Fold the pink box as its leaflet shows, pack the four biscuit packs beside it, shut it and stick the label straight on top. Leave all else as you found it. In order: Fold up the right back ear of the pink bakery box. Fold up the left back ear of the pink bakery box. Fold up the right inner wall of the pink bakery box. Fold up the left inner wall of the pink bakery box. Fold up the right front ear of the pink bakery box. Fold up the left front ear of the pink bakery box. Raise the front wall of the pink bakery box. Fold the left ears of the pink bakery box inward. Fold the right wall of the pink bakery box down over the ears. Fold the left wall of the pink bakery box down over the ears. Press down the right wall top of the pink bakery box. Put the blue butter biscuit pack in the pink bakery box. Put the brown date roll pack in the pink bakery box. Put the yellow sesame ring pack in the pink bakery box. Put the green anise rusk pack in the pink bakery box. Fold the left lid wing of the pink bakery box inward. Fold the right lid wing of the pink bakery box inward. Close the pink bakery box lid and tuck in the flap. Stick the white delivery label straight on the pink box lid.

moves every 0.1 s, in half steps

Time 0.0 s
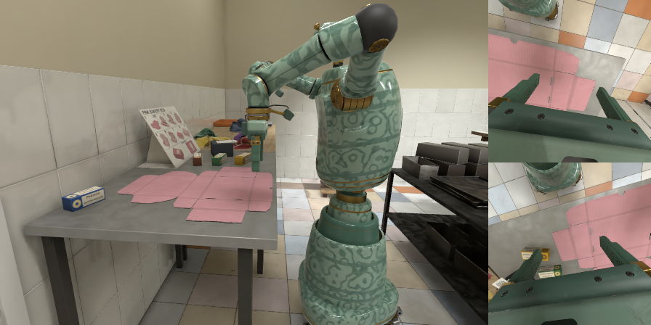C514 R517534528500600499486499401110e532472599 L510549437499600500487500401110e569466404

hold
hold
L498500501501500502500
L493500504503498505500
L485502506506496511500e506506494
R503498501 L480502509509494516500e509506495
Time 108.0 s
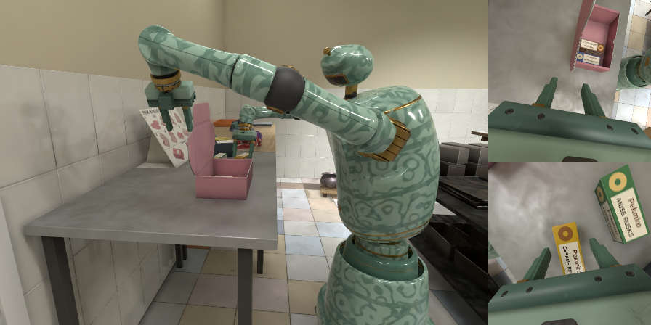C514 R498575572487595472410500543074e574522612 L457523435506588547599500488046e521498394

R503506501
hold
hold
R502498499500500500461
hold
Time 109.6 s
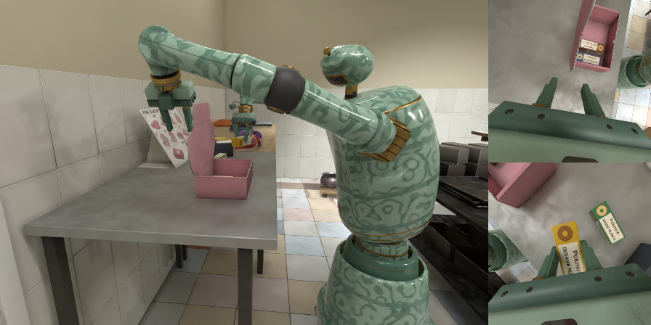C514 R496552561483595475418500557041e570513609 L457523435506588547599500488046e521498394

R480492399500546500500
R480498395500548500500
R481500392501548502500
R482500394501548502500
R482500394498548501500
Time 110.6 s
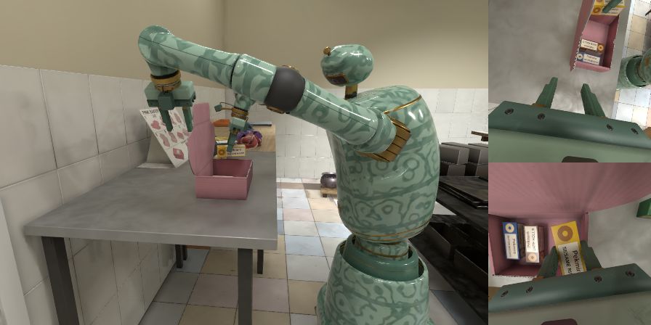C514 R485552504469595498493500600041e536504573 L457523435506588547599500488046e521497394

R486516410501542502500
R490542439500528500500
R496568471498514501500
R499582494
R502580499
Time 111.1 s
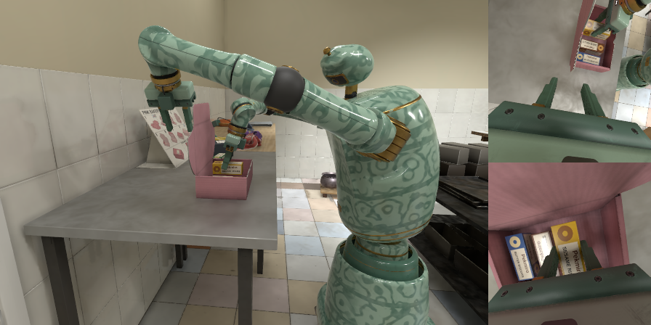C514 R483568493469595503511500599041e529511558 L457523435506588547599500488046e521498394

R503560501
R504536498
R501518488
R499506478
hold
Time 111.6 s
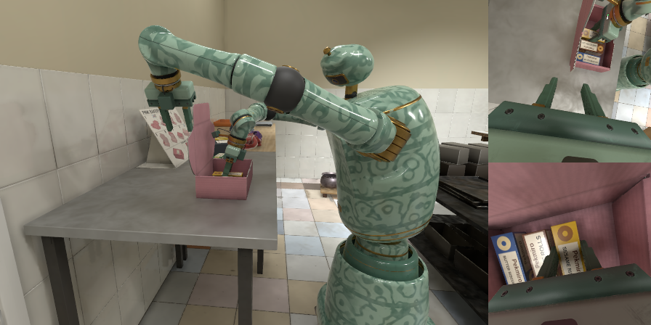C514 R483575490469595503511500599041e527517556 L457523434506588547599500488046e521497394

R502500495
hold
hold
hold
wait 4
R503500501500500500514
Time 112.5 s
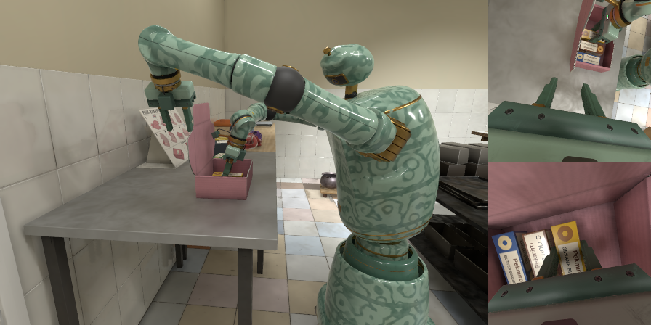C514 R483576490469595503511500599045e527517555 L457523435506588547599500488046e521498394

R503500501500500500506
hold
hold
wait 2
R502456499 L502500504
R503414501 L503504505
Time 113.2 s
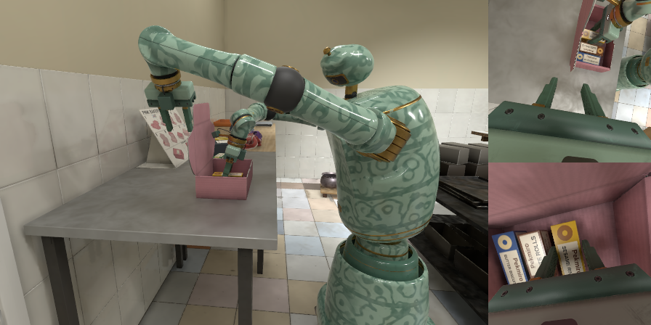C514 R483573490470595503511500599047e527515556 L457523435506588547599500488046e521498393

R505398513501496502500 L505504504
R508410532500492500500 L505504504
R512440569500482500500 L503504505
R515470599499472498500 L503504505
R516488614499464498500 L504504507
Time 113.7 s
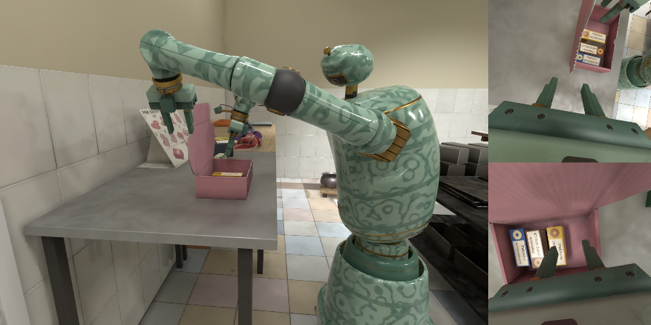C514 R485554500469595500501500600047e534504569 L457525436506588547599500488046e521498392

R512494616502460499500 L504506507
R504496616502454499500 L503506505
R494498615499448498500 L503504505
R484500609499442498500 L503504505
R475504602500440500500 L503504505
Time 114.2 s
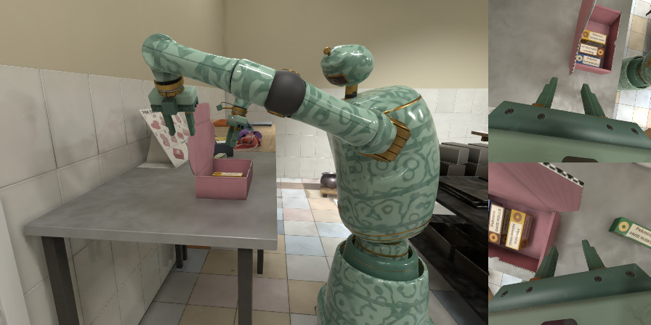C514 R485553534473595485454501589047e550509594 L458526438506588547599500488046e521499391

R467506595500438500500 L502504504
R465506591500436500500 L503504505500498500500
R463506588501436502500 L503504505
R462506586501436502500 L503504505
R462506586503434501500 L503506505
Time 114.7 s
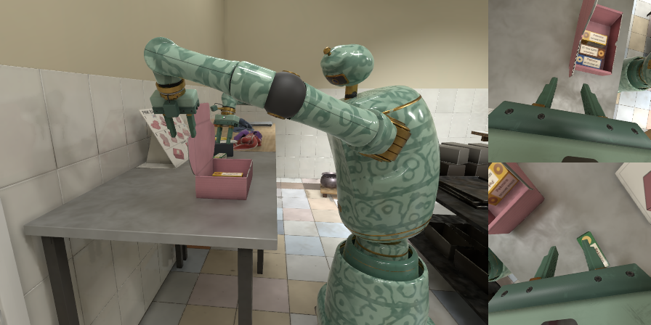C514 R476554556484595473416501554047e552512597 L458528439505588547599500489046e521500391

R467506582503440501500 L503506505
R480502552501462502500
hold
hold
hold
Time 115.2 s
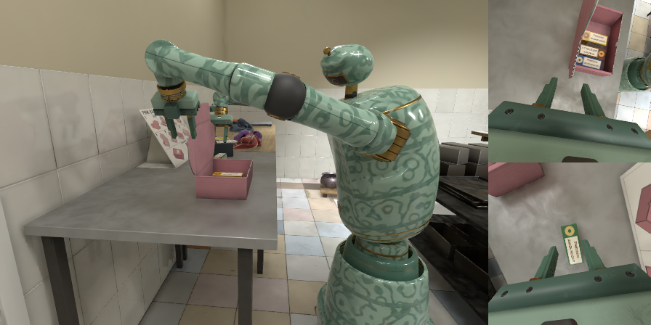C514 R471555570493595469402500522047e547511591 L458529440505588547599500489046e521501390

R500532500502500499528
R501564497
R501578497
R501572497
R502560499
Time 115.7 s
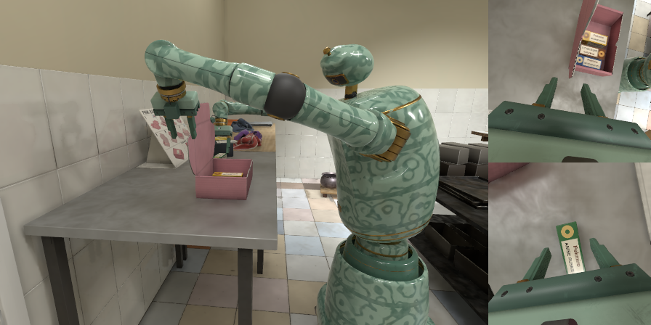C514 R470570569494595470403501522075e546518593 L458529440505588547599500489046e521501390

R502544499
R502522499
R502506499
hold
hold
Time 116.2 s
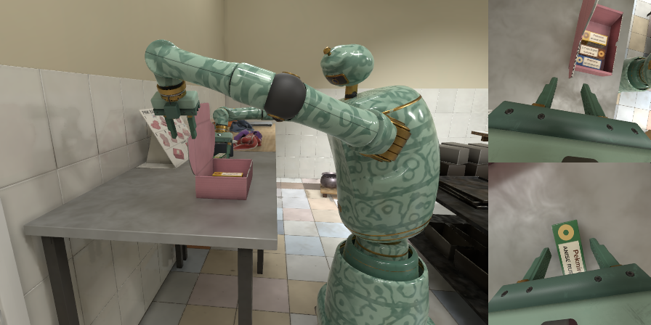C514 R470577569494595470403501522075e546522593 L458529440505588547599500489046e521501390

R500498500500502500461
hold
hold
hold
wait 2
R502454499
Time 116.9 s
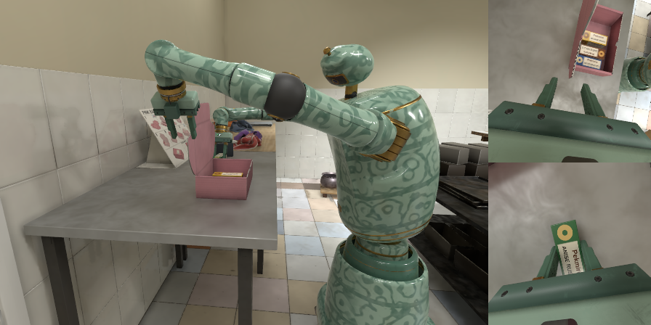C514 R470577569494595470403501523041e546522593 L458529440505588547599500489046e521501390

R502408499
R508388493501504502500
R517398484500510500500
R531432470500524500500
R547464452499536498500
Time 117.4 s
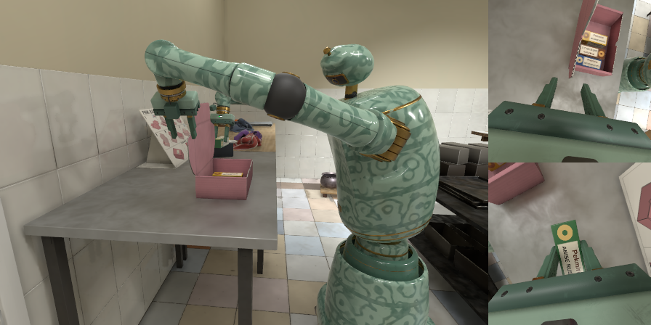C514 R473554566490595471405500532041e550511595 L458529440506588547599500489046e521501390

R561486433497550499500
R566494417498562501500
R559498407500566500500e518494513
R543500399499566498500e493486490
R523502395499566498500
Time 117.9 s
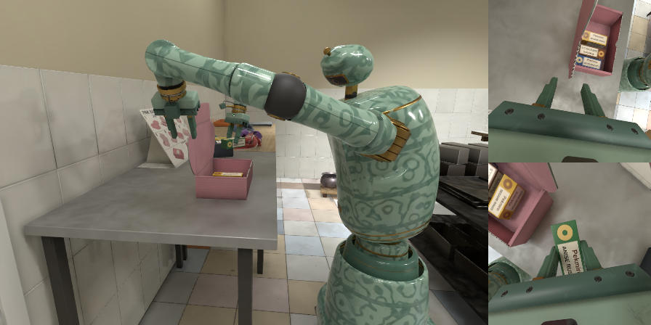C514 R488552544476595481436500577041e557509600 L458529440505588547599500489046e521501390

R507500391500566500500
R496500391500566500500
R489500390498564501500
R482504391499564503500
R484514399501558502500 L503500501
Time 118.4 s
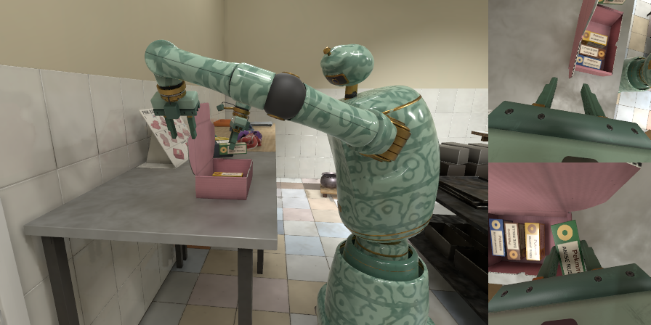C514 R486553515470595497491500600041e540504579 L458529440505588547599500489046e521501390

R490540431501540502500 L504512507
R496568463498522501500 L503526514
R499586489498510501500 L503532519
R501584497 L503530519
R502562499 L504530516
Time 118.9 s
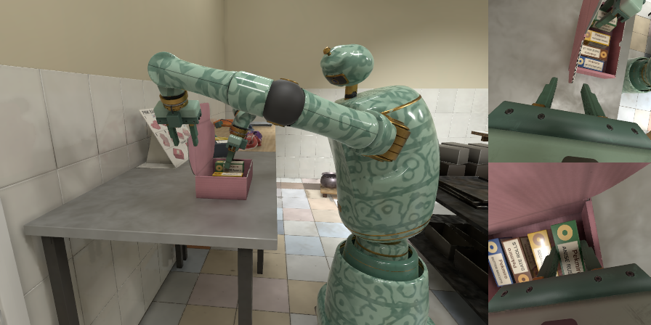C514 R485568505470595504512500599041e532513568 L459535443506588547599500489046e520504389

R503536501 L505530518
R503516501 L505532518
R503506501 L504530516
L503518510
L502504504
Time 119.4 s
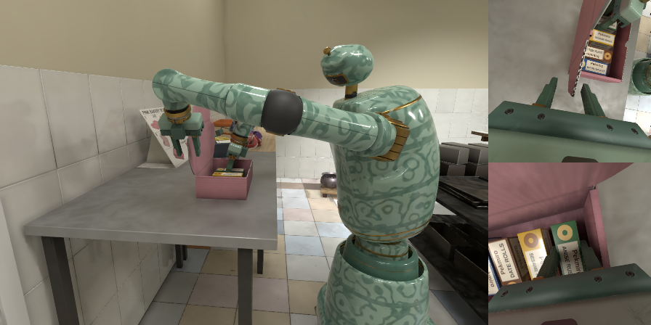C514 R485576505469595504512500599041e531516569 L459543447506588547599500489046e519509388

hold
hold
R500498500500500500514 L500500500500500500460
R500498500500500500506 L502500499500500500460
L503498501500500500468
hold
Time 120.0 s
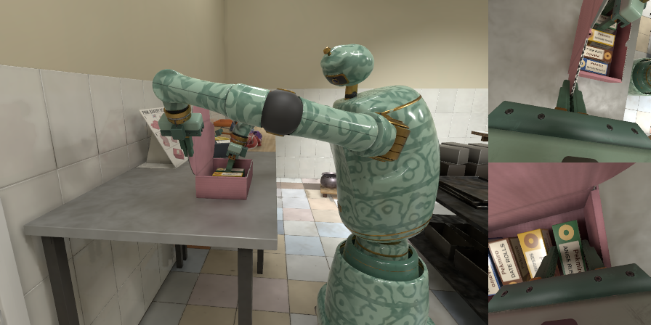C514 R485576505469595504512500599047e531516569 L459543447506588547599499489003e519509388

L500498500
hold
hold
hold
R503454501
R504408500500498500500
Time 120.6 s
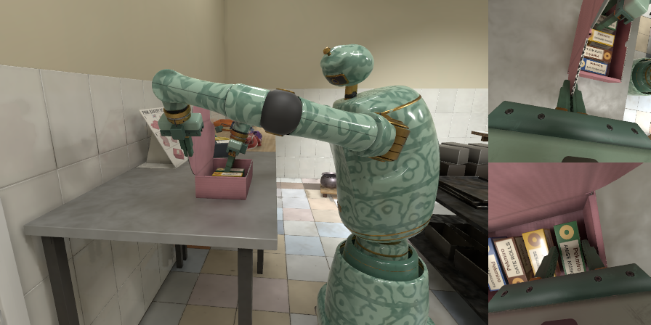C514 R485569505469595503511500599047e532514569 L459543447506588547599499489002e519509388

R507390496499492503500
R509396495498482505500
R514408492499466510500
R518416488498452513500
R519416485501440515500
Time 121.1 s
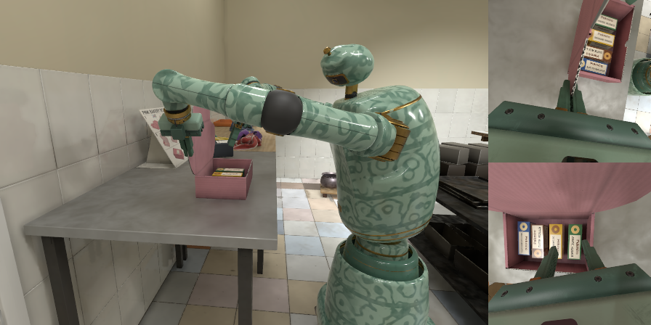C514 R488546503463593494488501599047e537501573 L459543447506588547599499489002e519509388

R513410482508434519500
R501410481519434519500
R486412483531438520500
R473416483542444518500
R463420481548448522500
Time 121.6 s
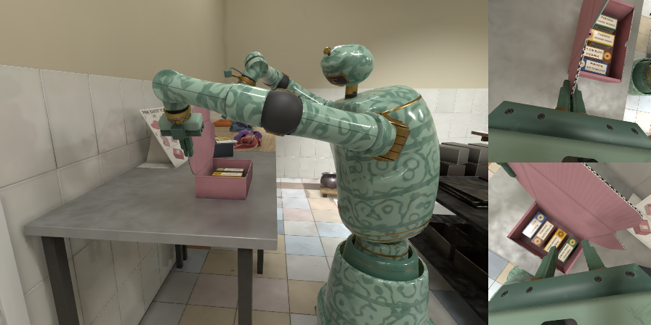C514 R485521498452588491434471569047e542487569 L459543447506588547599499489002e519509388

R458424482551452523500
R455424483554452523500
R449422482554452523500
R439424480551456523500
R421444479536470517500
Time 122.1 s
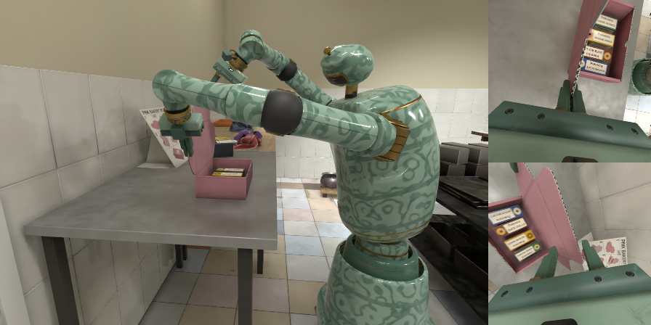C514 R471501493436577507425436516047e546475550 L459543447506588547599499489002e519509388

R405470479519482510500
R409512479508492502500
R431542482502498495500
R483538486497500490500
R532520492498500488500
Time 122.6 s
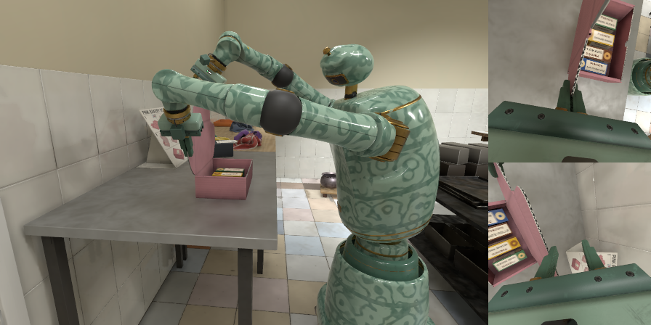C514 R456505488439579507421439509046e539482533 L459543447506588547599499489002e519509388

R556516495499500485500
R555526493497500481500
R549538494498500483500
R538548495498500488500
R526558497499502489500
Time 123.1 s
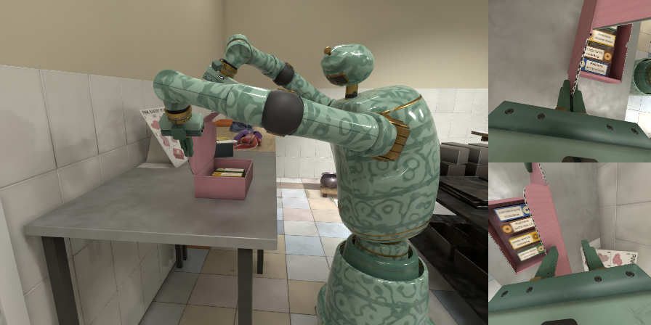C514 R469513487449586505415449510046e541480539 L459543448505588547599501489002e519509388

R511562499500502491500
R496564502501500493500
R488562502500500496500
R481558503500500500500
R479554502501500506500
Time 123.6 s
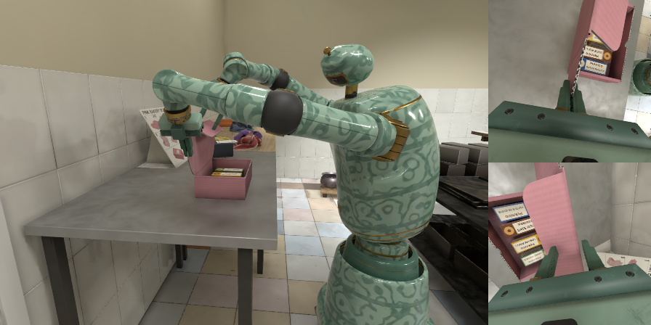C514 R468526487453588505412453510046e537485542 L459543447505588547599500489002e519509388

R474554503501500511500
R474552503501500511500
R481536503
hold
hold
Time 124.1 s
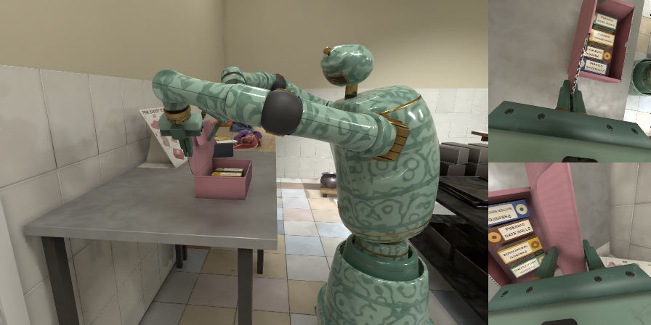C514 R463536487448585506415448509047e534490543 L459543447505588547599500489002e519509388

hold
R521458500499500498504
R541418505499500494500
R551402518494500489500
R547416536490498485500
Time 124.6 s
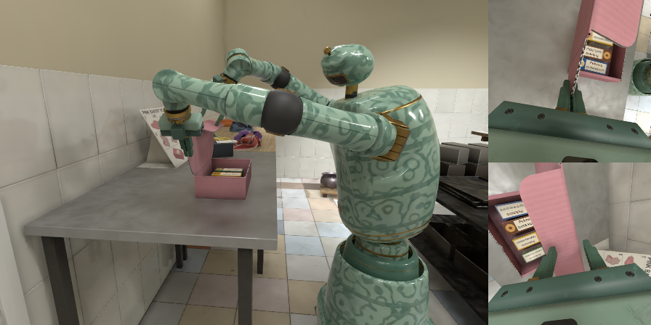C514 R471520490453588503412453510051e538483545 L459543447505588547599500489002e519509388

R531452574483494482500
R517488607478492480500
R507508623472492478500
R505512620472490478500
R502518608472492477500
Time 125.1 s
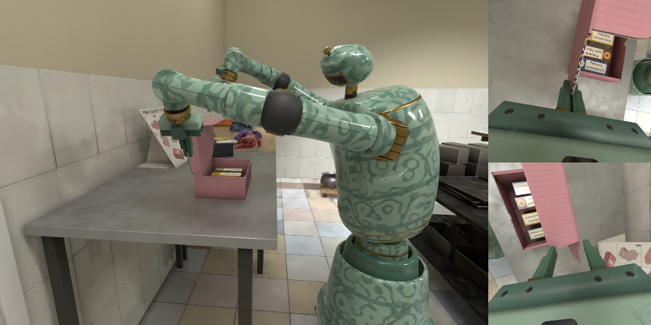C514 R474519518470593480405472511051e544487571 L459543447505588547599500489002e519509388

R496526593471494475500
R491536575471496475500
R486544558472496474500
R485556535476496477500
R486568512481498481500
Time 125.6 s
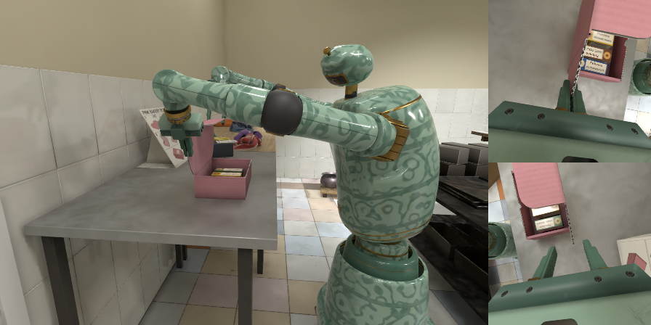C514 R471529533491590458401495511051e542499580 L459543447505588547599500489002e519509388

R491578487490500490500
R495574469
R500546475
hold
hold
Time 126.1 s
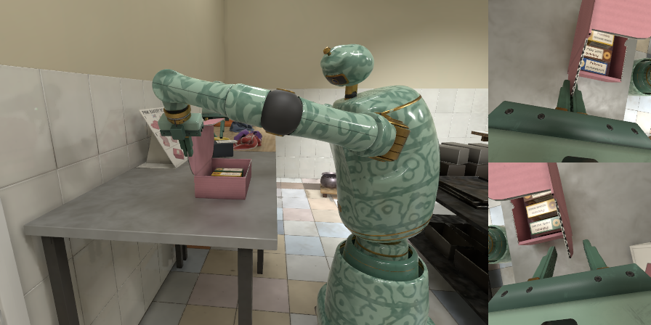C514 R469543529495588454401500511051e539508580 L459543447505588547599500489002e519509388

R502498499
R500498500500500500460
R496498502500498500460 L500498500
R495498503500498500460 L498498501
R495498503500500500482 L498498501500498500500
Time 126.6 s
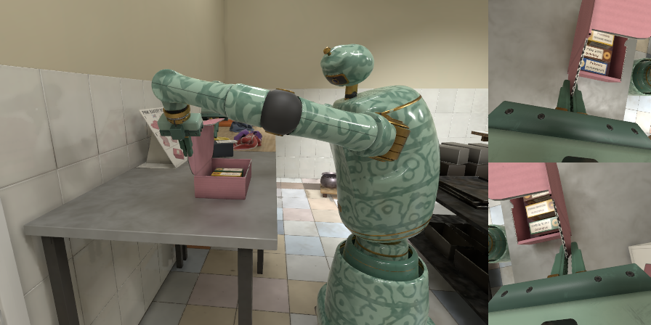C514 R468543529496588453401501511002e538508579 L459543447506588547599499489002e519509389

R500500500500504500500 L501498502499494503500
R510500497501522502500 L510498501498478501500
R519500492501542502500 L520498503500458500500
R522500490499552503500 L526498506500448500500
R523500488498552501500 L527500508500448500500
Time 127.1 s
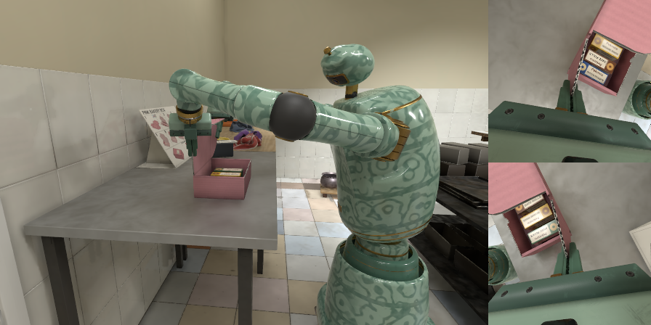C514 R472543529481588457408499540002e543508587 L462543448489588546598501521002e523510380

R522500486498552501500 L526500511500448500500
R520500482499554503500 L526500511500448500500
R520502482499554503500 L525500514500448500500
R519502481499552503500 L524502514501448502500
R518502479499552503500 L523502517501448502500
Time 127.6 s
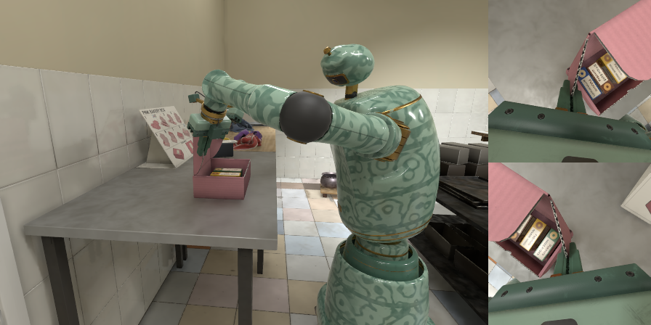C514 R476543525462587469435498576002e549507592 L468543450468587538579503561002e528510373

R518502479499552503500 L521502518501448502500
R515504478498552505500 L521504518502450504500
R515504478499552507500 L519504519503450505500
R513504477498552508500 L519506519506448506500
R513506477496550509500 L518506520507448508500
